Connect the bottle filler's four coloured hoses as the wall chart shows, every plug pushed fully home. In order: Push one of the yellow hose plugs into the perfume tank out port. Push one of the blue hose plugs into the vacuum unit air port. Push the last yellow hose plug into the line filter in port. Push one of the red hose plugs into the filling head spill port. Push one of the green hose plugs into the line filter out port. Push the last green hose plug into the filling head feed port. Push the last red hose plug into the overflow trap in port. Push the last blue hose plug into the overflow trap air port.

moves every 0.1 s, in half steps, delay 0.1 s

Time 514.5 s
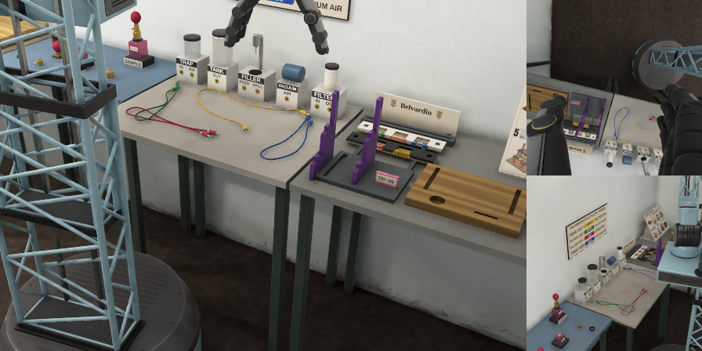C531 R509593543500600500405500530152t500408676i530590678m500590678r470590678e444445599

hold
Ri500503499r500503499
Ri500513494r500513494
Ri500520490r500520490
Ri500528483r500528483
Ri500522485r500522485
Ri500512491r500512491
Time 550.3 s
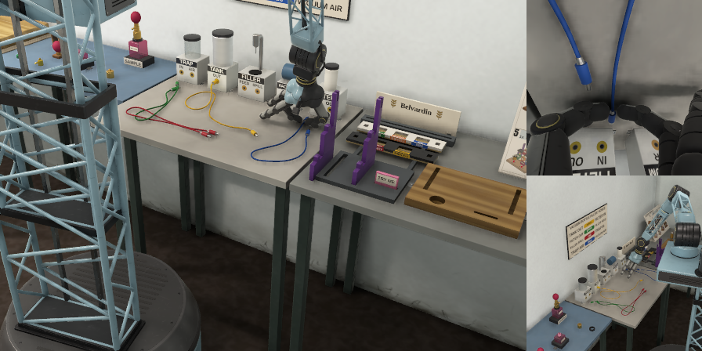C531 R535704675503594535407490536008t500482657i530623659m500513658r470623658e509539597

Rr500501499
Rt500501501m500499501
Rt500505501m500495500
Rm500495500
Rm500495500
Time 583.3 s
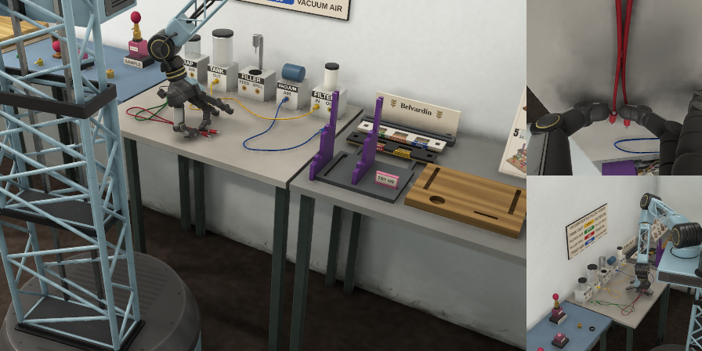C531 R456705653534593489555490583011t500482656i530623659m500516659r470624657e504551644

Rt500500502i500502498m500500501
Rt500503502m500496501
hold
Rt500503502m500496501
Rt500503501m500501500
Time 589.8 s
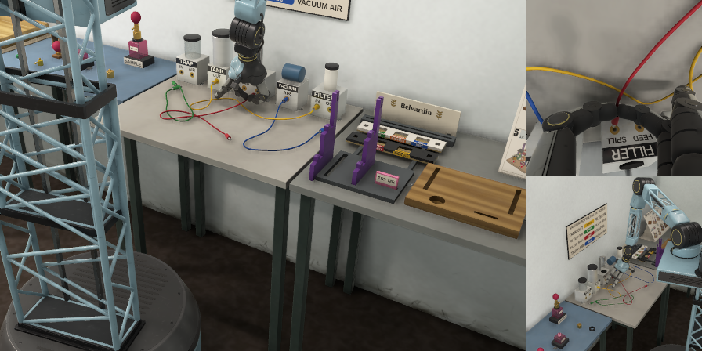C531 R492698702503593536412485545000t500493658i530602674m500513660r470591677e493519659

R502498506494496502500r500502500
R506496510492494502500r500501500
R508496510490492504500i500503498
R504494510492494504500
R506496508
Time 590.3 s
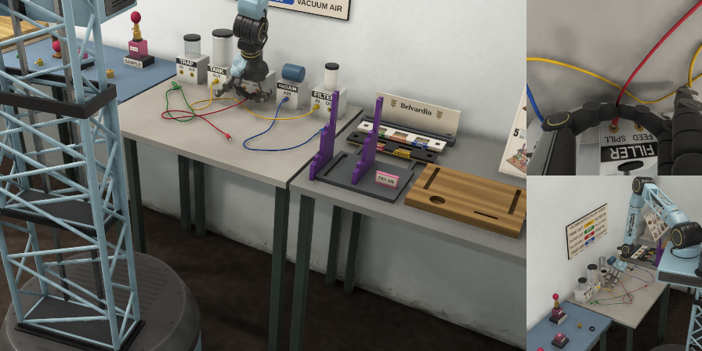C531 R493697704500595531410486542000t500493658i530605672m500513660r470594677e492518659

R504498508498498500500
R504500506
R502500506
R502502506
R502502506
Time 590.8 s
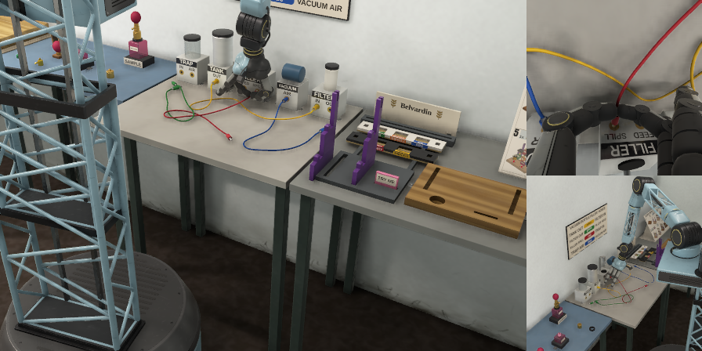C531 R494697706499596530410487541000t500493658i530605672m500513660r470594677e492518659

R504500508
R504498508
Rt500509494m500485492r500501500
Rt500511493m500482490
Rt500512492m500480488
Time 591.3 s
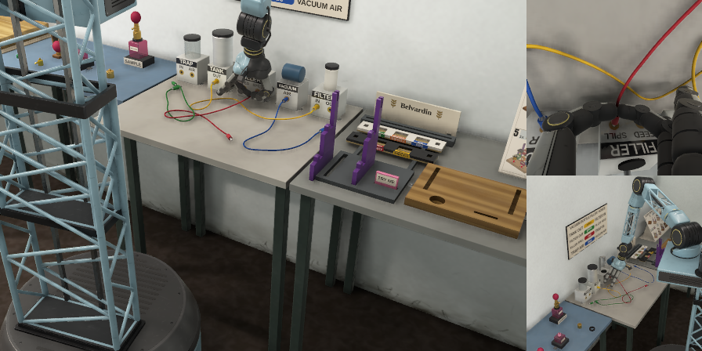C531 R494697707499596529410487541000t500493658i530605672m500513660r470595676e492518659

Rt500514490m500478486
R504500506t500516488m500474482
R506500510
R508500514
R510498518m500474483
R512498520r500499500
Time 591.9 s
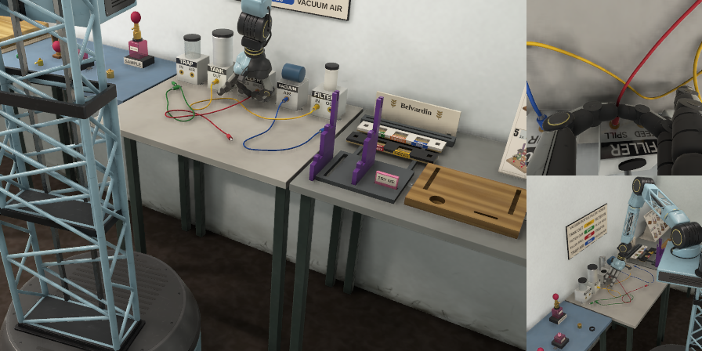C531 R494697707499596529410486541000t500493658i530605672m500513660r470595677e492519659

R512496522
R514496524
R512498522
hold
hold
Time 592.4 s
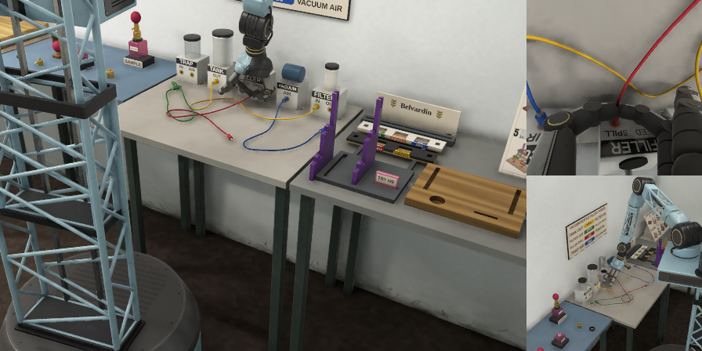C531 R495697709499596529410486541000t500493658i530605672m500513660r470594677e492519659

R506500510
R502500504
R500500500
R498500498
hold
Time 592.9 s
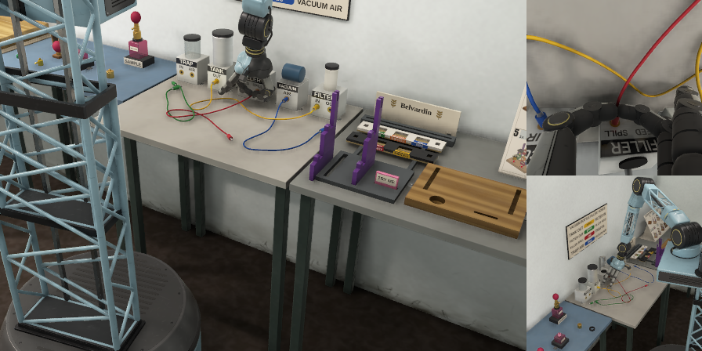C531 R495697709499595530410486541000t500493658i530605672m500513660r470594677e492519659

Rt500515489m500476484
Rm500475484
Rt500516488m500474482
hold
R498500498t500514490i500504497m500477485r500503498
Rt500503495i500505496m500487492r500515492
Rt500491499i500513490m500500498r500522488
Rt500487501i500514490m500504500r500519489
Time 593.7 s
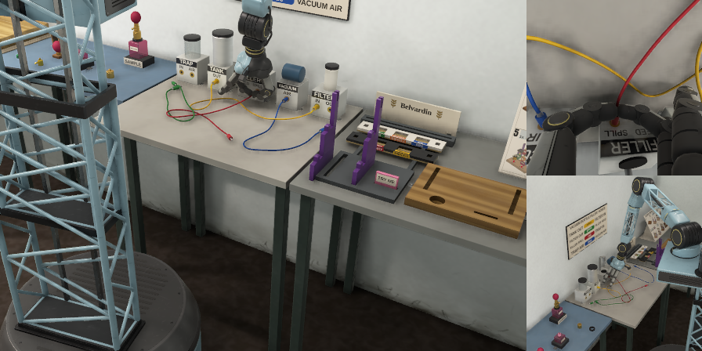C531 R495697709499595530410487541000t500493658i530605672m500513660r470598674e492519659

Rt500488500m500506501r500516489
Rt500492501i500508494m500507502r500507494
Rt500497500i500505496m500503501r500509492
Ri500505495m500501500r500505496
Ri500505495m500499500r500505496
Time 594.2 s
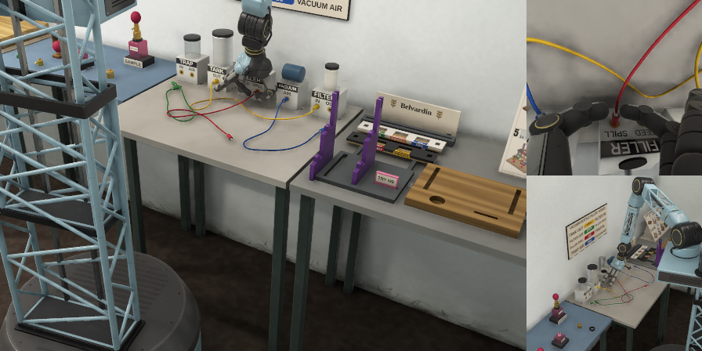C531 R495697708499596530410487541015t500480658i530619662m500519660r470619662e492519659

Ri500505496r500503497
Ri500503497
Rr500502498
Ri500505496r500504496
R500498500t500499500i500503497m500502500
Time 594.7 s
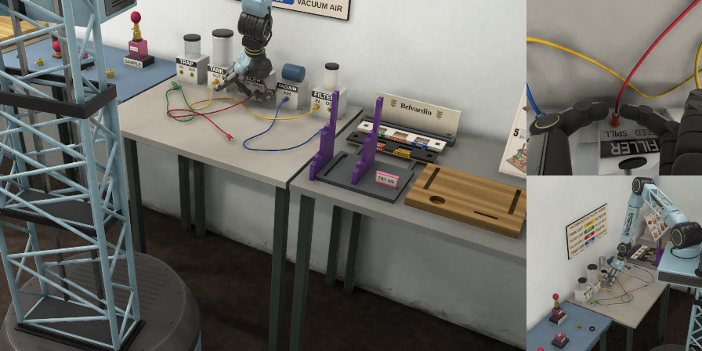C531 R495697708499596530410487541014t500480658i530619662m500518660r470622660e492519659

R500486498500500498500t500498500m500503500
R498474496498500494500i500505496
R496460496496500492500t500498500i500503497
R490454496496500490500
R474454492506500490500i500505496
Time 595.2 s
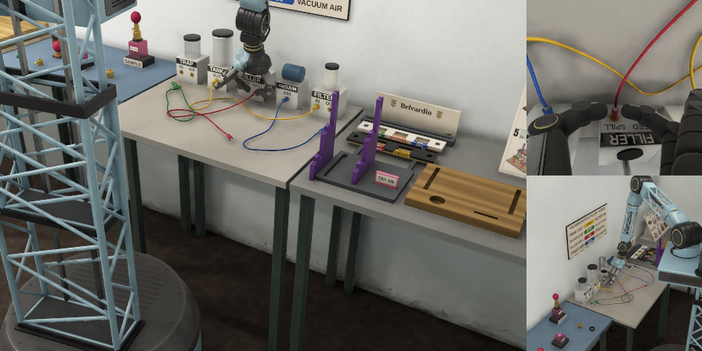C531 R495693708502596529409490541019t500478658i530619662m500520660r470622659e488513663

R454458492518502488500i500503497e464464528
R438468498530502486500e480484518
R430476506536502484500i500505496e490508522
R424482510538504482500i500504497e496532530
R414484516538508482500e498550540
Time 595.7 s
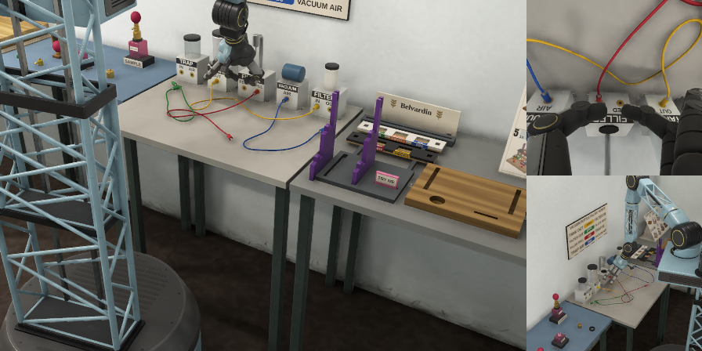C531 R483683707513589544409493541020t500477658i530617664m500521660r470622659e480506671

R402488522534512484500i500505496e492566552
R398492530524516488500i500504496e478564564
R394498536514518492500e462556576
R392502544508520496500i500503497e448550582
R394508546504522500500i500503497e440544582
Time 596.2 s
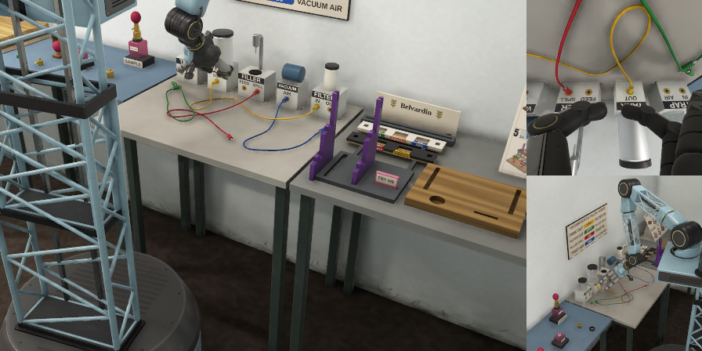C531 R460680713528574561413492549020t500477658i530621660m500521660r470622659e475518684

R398510550496524504500e434524574
R404514552488526512500e432502562
R412518554478524522500i500503497e436472544
R420522552470524532500e444458526
R432524548470522534500e456456516
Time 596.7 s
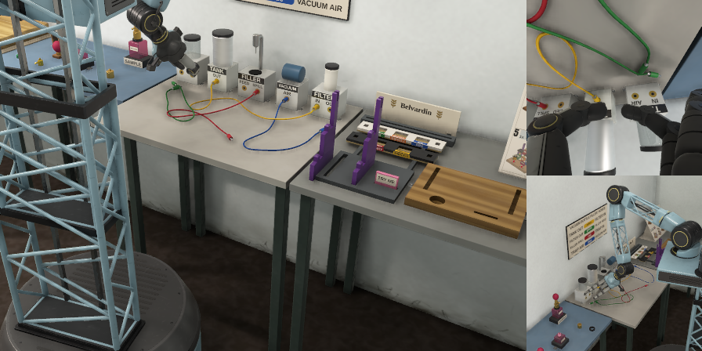C531 R436683725535580549426491567020t500477658i530620661m500521660r470622659e459522701

R444526540474518532500i500503497e466472514
R462526530484516522500e478494514
R480524518492512514500i500503497
R492516506i500507494
R500504502500502502500i500507494
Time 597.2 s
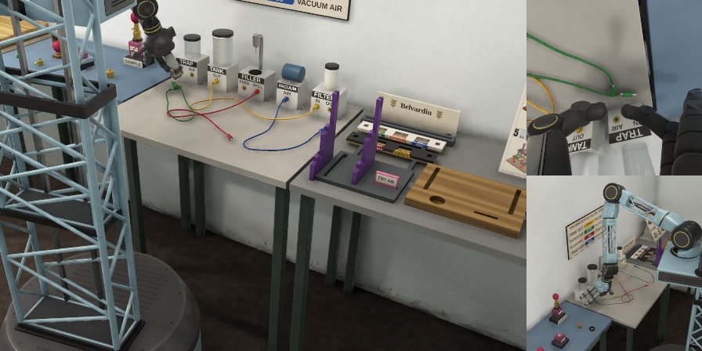C531 R423690733522593529440490579020t500477658i530618663m500521660r470622659e451518705

Ri500508493
Ri500503497
Rt500501500m500499500r500503497
R500506500500494500500
R498516498500488500500t500505498i500497502m500493497r500501499
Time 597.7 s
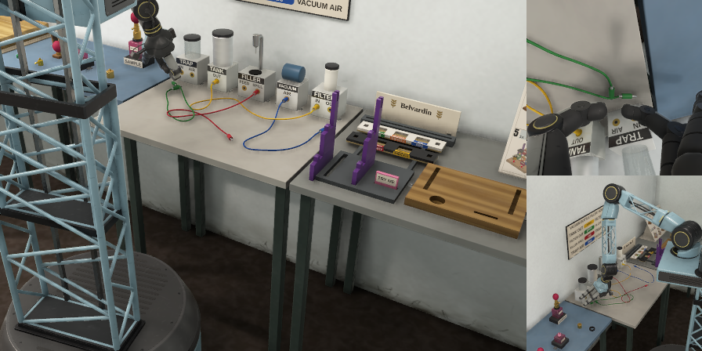C531 R423690734522593529441489580020t500477658i530624657m500521660r470622660e451519705

R498528496498480500500t500502500i500501500m500498500r500503497
R498536496498476500500t500503499i500499501m500495498r500503498
R498540496500478500500t500499501i500502499m500501501r500504496
R498544498500482500500t500501500m500498500e522542500
R500540498500488500500t500500501m500502501e518542500
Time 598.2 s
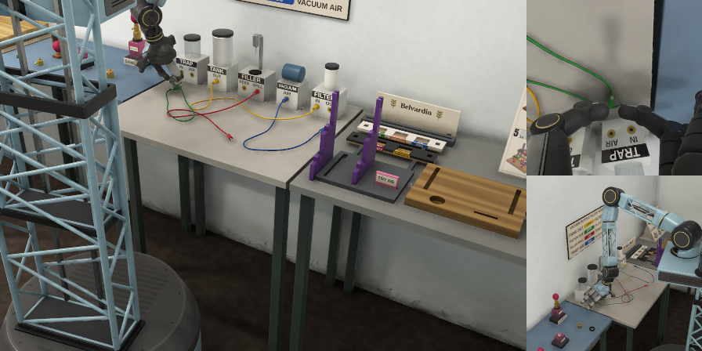C531 R422697733517594531429490570012t500480657i530624657m500516659r470622659e453525707

R500532500
R500520500
R500512502
R500506500
hold
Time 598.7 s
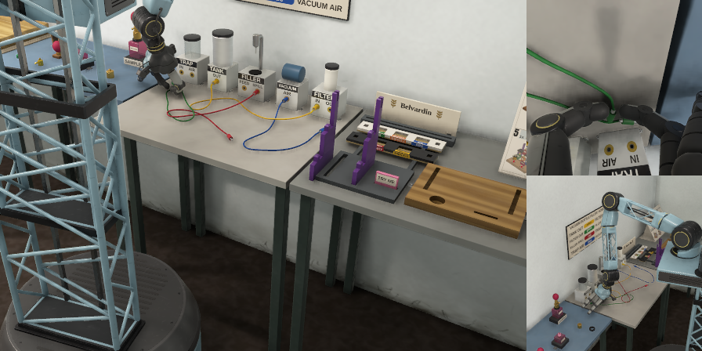C531 R422704733516593532425490566013t500481658i530625657m500517660r470625657e455532707

Rt500500501
Rt500503501m500496501
Rt500504501
Rm500495500
Rt500503501m500494500
Rt500503501m500495500
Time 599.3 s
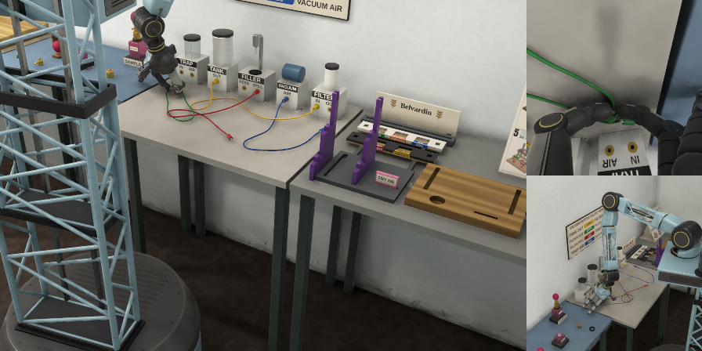C531 R422704733516594532425490566005t500485657i530625657m500513660r470625657e454532707

Rm500495500
Rt500500501m500496500
Rt500503498i500499501m500492495r500498502
Rt500509494i500496504m500482488r500495505
Rt500515491i500492507m500474481r500493506
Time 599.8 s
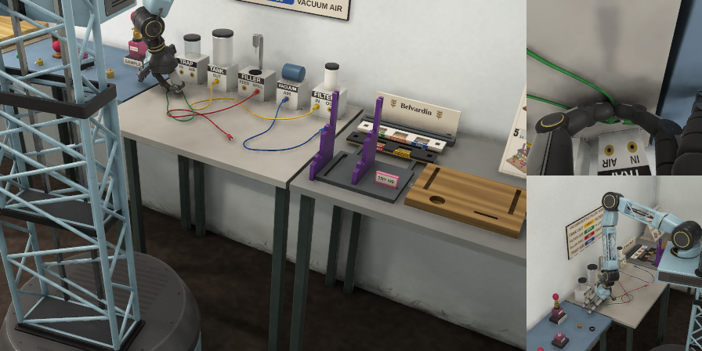C531 R422704733516594532425490566000t500486657i530624657m500509661r470624657e454532707

Rt500516491i500491507m500474481r500492506
Ri500492507r500492506
Ri500492506m500475482r500492506
Ri500492506r500492505
Rm500474481r500492505
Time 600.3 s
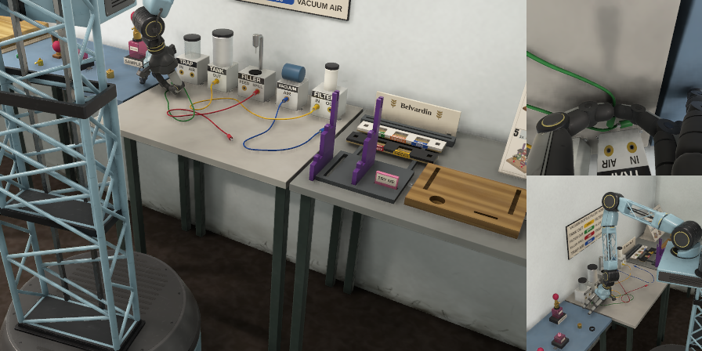C531 R422704733515593532425490566000t500488657i530616664m500508660r470612667e455532707

Rt500516490i500492506r500492505
R498502496r500492505
R492502492r500492505
R484498484r500494503
R478494478
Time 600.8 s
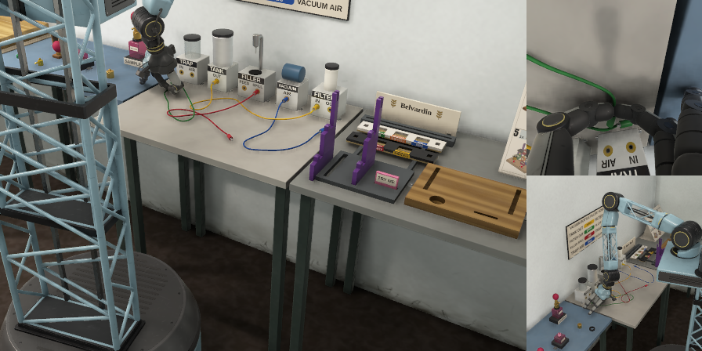C531 R421704733515593532426489566000t500488657i530613667m500508660r470600674e455532707

R476482474500492500500
R480472476500482500500r500498501
R492462480502476502500r500498501e516460480
R500456484502474502500e522456472
R506456486502478502500e526452468
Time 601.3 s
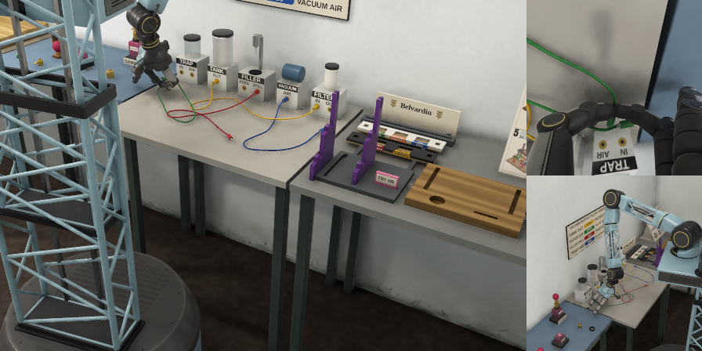C531 R417698728510593535419488557000t500488657i530608670m500508660r470596676e456528705

R508458492500484502500r500499500
R506472494500492502500m500474481
R504486500t500515491m500475482r500499500
Rt500513492i500499501m500477484r500498501
Rt500510494i500497501m500482488r500496502
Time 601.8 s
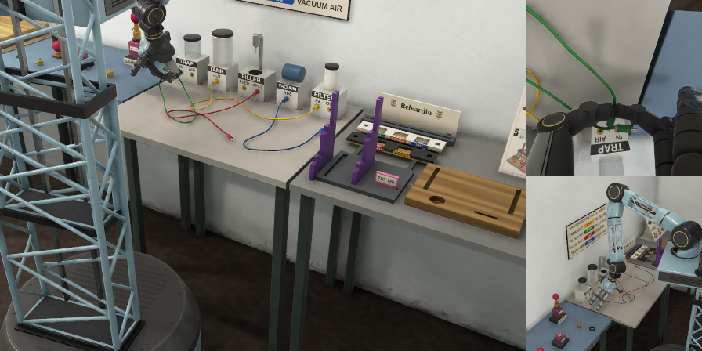C531 R418691726506593536414486549000t500488657i530608670m500508661r470595676e459520700

Rt500507496i500498501m500486492
Ri500498501r500499500
Ri500496502r500501499
Rt500508495i500496502m500486491r500502499
Rr500502499
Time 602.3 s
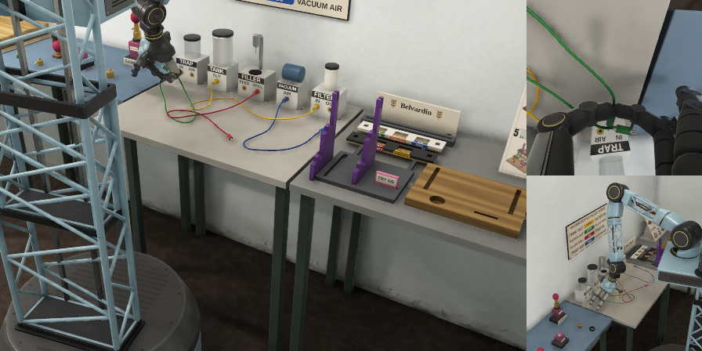C531 R418691726506593536414486549000t500488658i530603673m500508661r470592677e459520700

Ri500497501r500502499
Ri500497501
Ri500497501
R500500496i500496502
R496504490i500496502
R492510480498500502500i500497501
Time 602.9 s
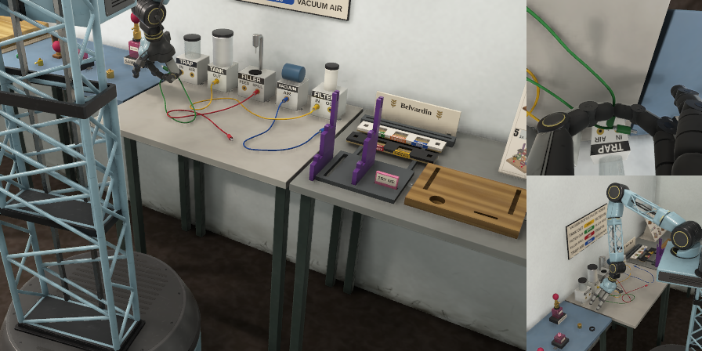C531 R418691726506593536414486549000t500488658i530598675m500508661r470594676e459520700

R488516472490500508500
R490518466480502514500
R490516470474502518500t500509495m500484490
R490512474472504522500t500511493m500482488
R492510478472504522500t500512492m500480486
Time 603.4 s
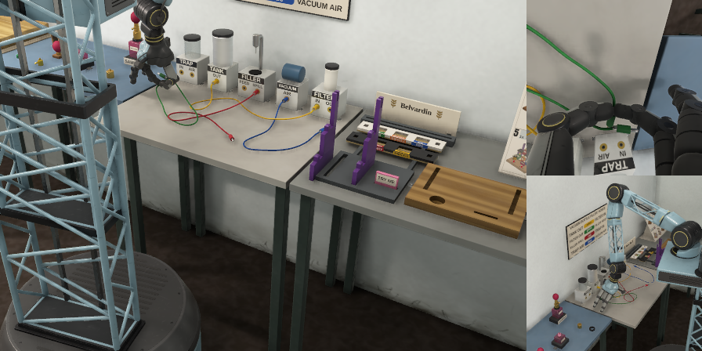C531 R416695719498597526415485551000t500488658i530594676m500508661r470594676e459520700

R494510480472504524500t500514491m500477484
R492510482472502524500t500515490m500475482
R492510484472502524500t500517489m500473480
R494510484474502524500
R494510484474502524500
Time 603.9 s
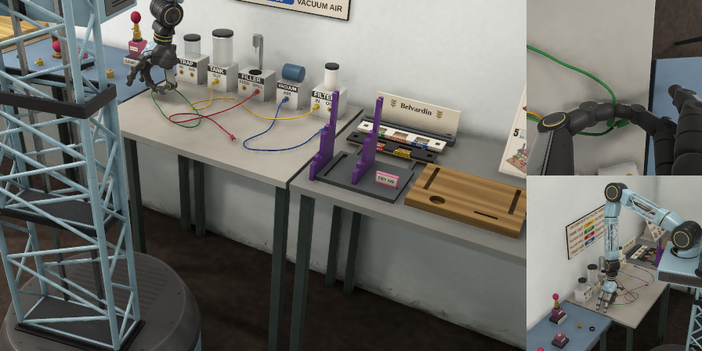C531 R413697713479598503420482557000t500488658i530595676m500508661r470594676e453517704

R494508486478502520500t500515490m500475482e472516524
R494506490482502516500t500514491i500499500m500477484
R492506492486502512500t500510494i500497501m500482488r500498501
R494506490490500508500t500508495i500498501m500485491
R492504488r500499501
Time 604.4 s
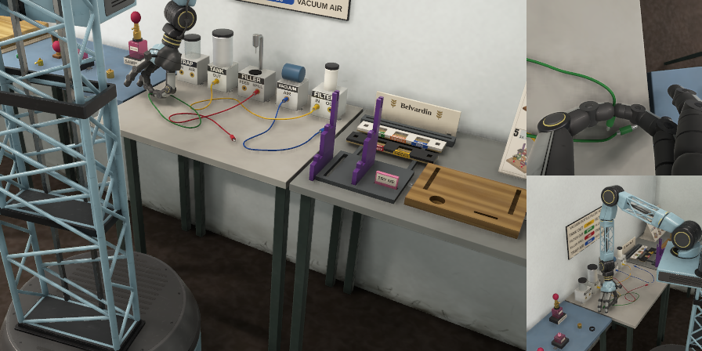C531 R411699710464592487424479562000t500488658i530593676m500508661r470594676e448520708

R488502488498500502500i500501500
R484500486r500501500
R482500482r500501499
R480498480i500501500
R480498480
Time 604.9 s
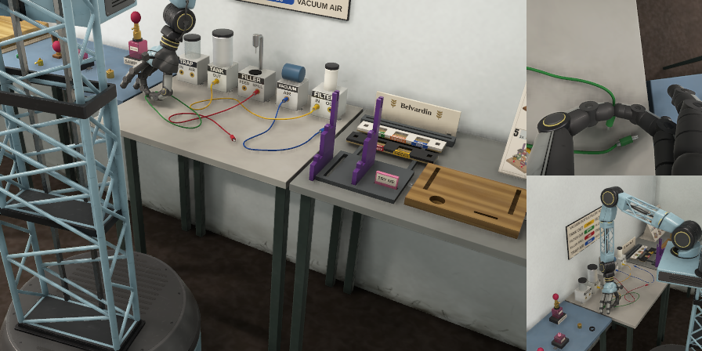C531 R408700706462591484425479562000t500488658i530594677m500508661r470594677e448522709

R486500484
R488500488
R494500494
hold
R500500500
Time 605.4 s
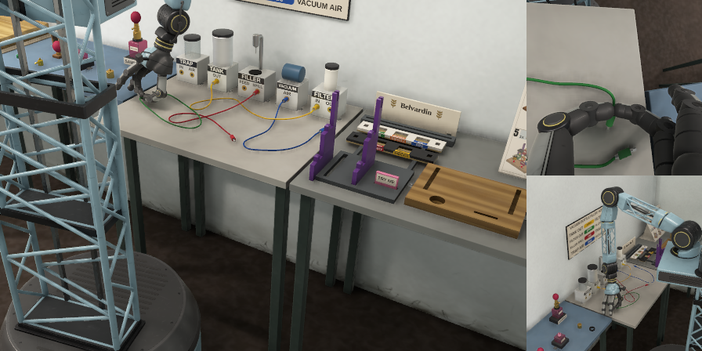C531 R404700703462591484425479562000t500488658i530594677m500508661r470594676e449522708

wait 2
R510490496
R526474492
R546456484504500498500
R562446478506502496500
R576440470510504492500
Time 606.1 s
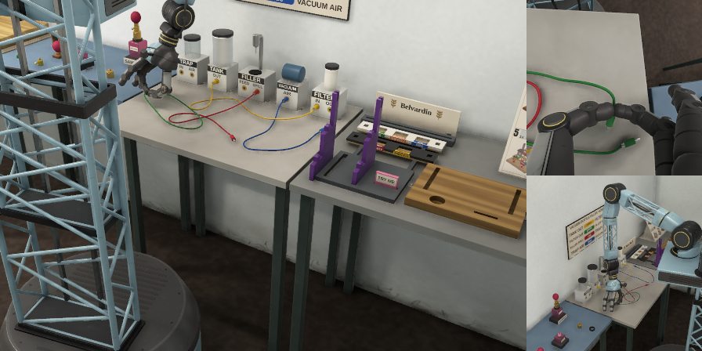C531 R411694701463592486424479562000t500488658i530594677m500508661r470594676e451517705

R586438468514504488500
R588440466520504484500
R584448468522504482500
R580458468522502480500
R576464470522500480500
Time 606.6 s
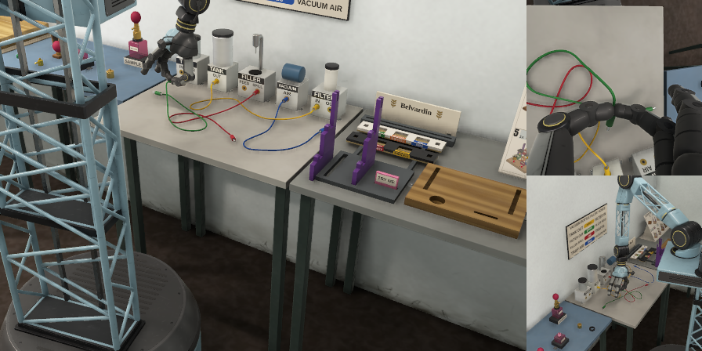C531 R432680693474597502424479562000t500488658i530594677m500508661r470594676e467500683

R574466470522500480500
R582466468524498480500e558474384
R592468466526496478500e552476382
R598470464526496480500t500510494m500483489e548480380
R596474464524494482500t500512493m500480487
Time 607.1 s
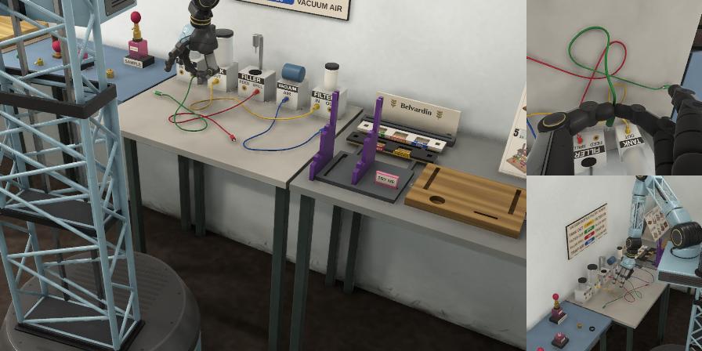C531 R454671686491597521419481556000t500488658i530594677m500508661r470594676e481492656

R596480464520492486500t500510493i500499500m500482488r500499501
R598486464516492488500t500509494m500483489
R600488464516490488500t500512493m500480487
R600492466516490488500t500513491i500501500m500478484r500501500
R602498466514490490500t500512492m500479485r500500499e526522378
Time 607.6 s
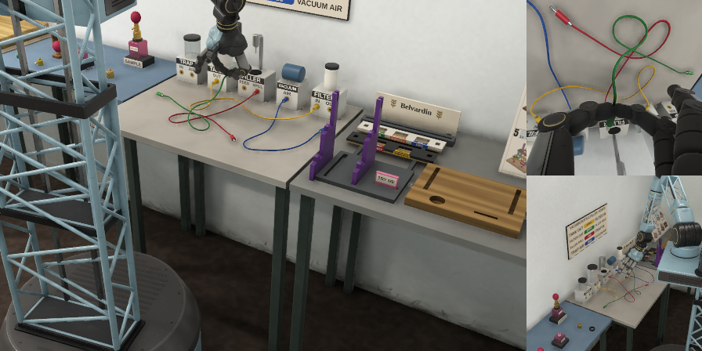C531 R478667678500593536413482546000t500488658i530593677m500508661r470593677e491491626

R604504468514490490500t500514491m500477483e522530384
R606510468514488492500t500513492i500499500m500478485e522542380
R606516468512488494500t500512493m500480487r500500501
R612522468506486494500t500513492m500478485r500501500
R612530470498486498500t500514490m500476482
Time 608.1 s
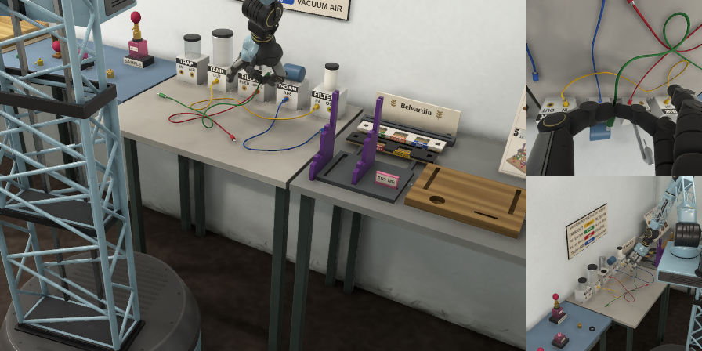C531 R505669670502589546408484536000t500488658i530593677m500508662r470594676e497499595

R610536476492486500500t500516489i500501500m500473480e518584418
R606546482484488502500t500517488m500472479e522576470
R604554490478488504500e528570522
R598564500472490506500e534568562
R592570508470494508500
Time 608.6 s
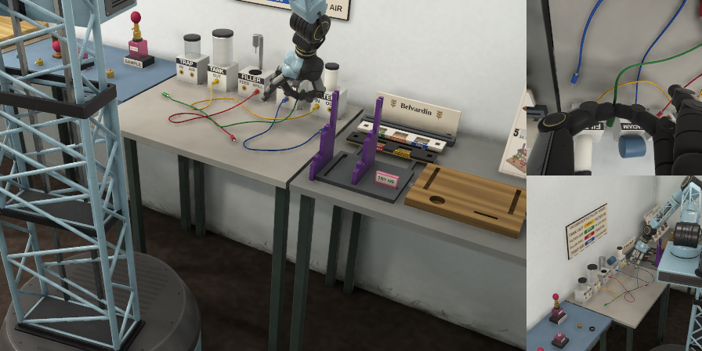C531 R532680664495594535405485526000t500488658i530595677m500508661r470594676e502520578

R578572518474496506500
R562572524482498502500
R542560526490500500500
R526544526
R512524520
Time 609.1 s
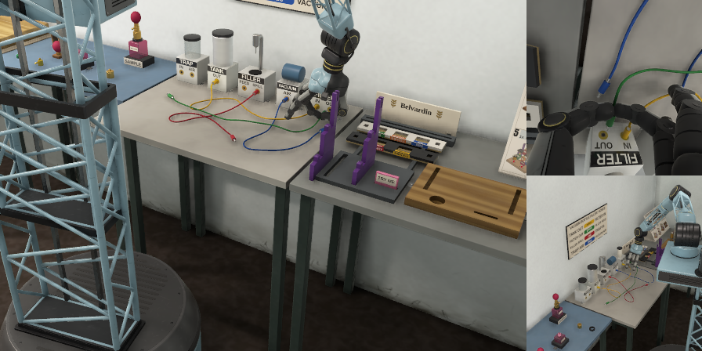C531 R548697668489597520405484526000t500488658i530594677m500508661r470594676e509539595

R504510510t500515490i500499500m500475482
Rt500512492i500497501m500480486r500497502
Rt500509495i500497501m500485491r500496502
Rt500508495i500499500r500498501
R500498502i500501500r500501499
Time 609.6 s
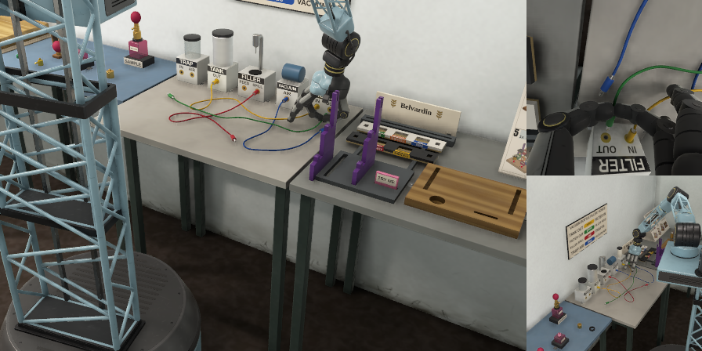C531 R549699670490598519405485526000t500488659i530592678m500508662r470591678e510543598

R504494508498496498500i500502499m500485490
R508490514r500502499
R508490516
R506494512r500501500
R504498508i500501500r500501500
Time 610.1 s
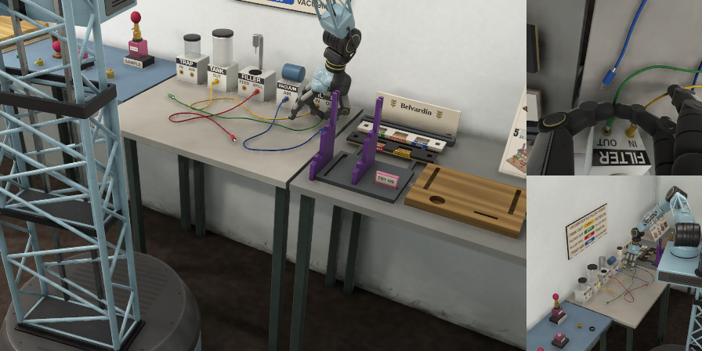C531 R551697673491598518404486525000t500488659i530593677m500508662r470593677e510542600

R502502506
R502504506
R502502506
R504498508500502500500
R504496508500504500500
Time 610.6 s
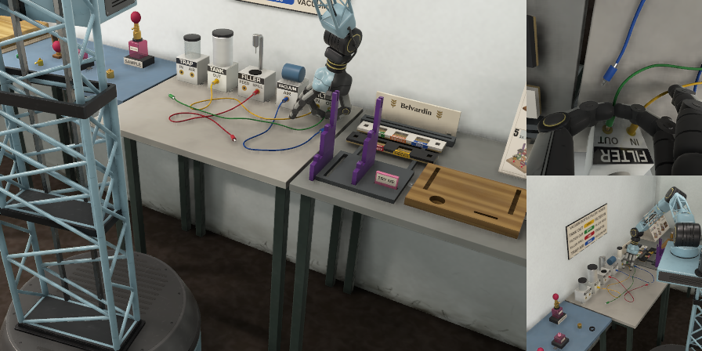C531 R551698674491598518404486525000t500488659i530595677m500508662r470594677e510543602

R502496506t500509494m500484490
Rt500511493m500482488
Rt500512492m500479486
Rt500514490m500477483
Rt500516489m500474481
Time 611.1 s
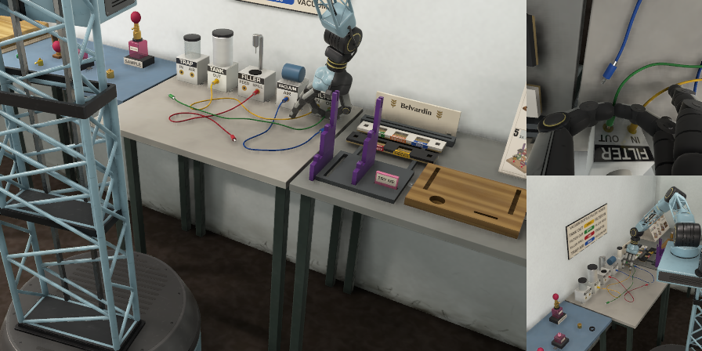C531 R552697675491598518405486527000t500488659i530595677m500508662r470594677e510543602

Rt500517488m500472478
R504498506500502500500
R506498512500506500500
R508496518t500517488
R508498520
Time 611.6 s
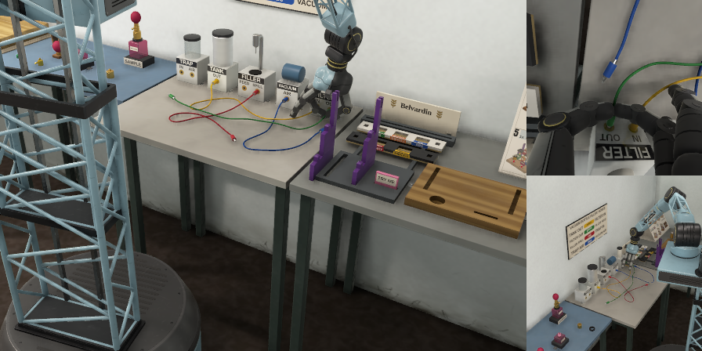C531 R552697675491598518405486529000t500488659i530595677m500508662r470594677e510543603

R510496522
R512496524
hold
hold
R510498524
hold
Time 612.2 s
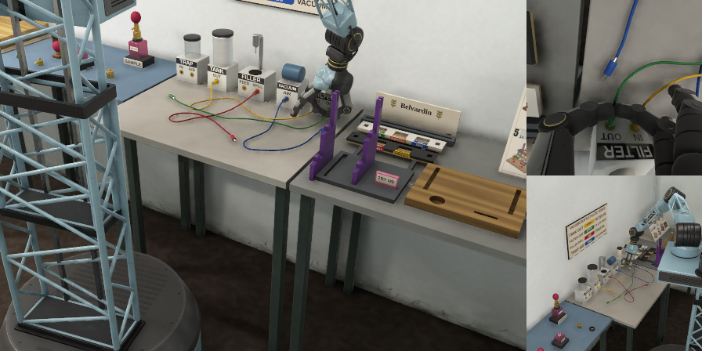C531 R553697676491598518405486529000t500489658i530595677m500508662r470594677e510543604

hold
R506496516
R502496508
R500498504
R498498502
hold
